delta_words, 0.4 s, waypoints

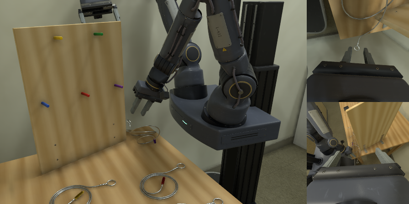R -184 89 971, 31 65 -70, -94 12 -31, 110. L -59 406 919, -46 88 13, -84 -38 -38, 36. Camera 474, 0 37 93, 100 0 0

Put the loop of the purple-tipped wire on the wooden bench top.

R right 0 L left 15 down 24 away 10 tipnear 6 cw 3 tipright 1
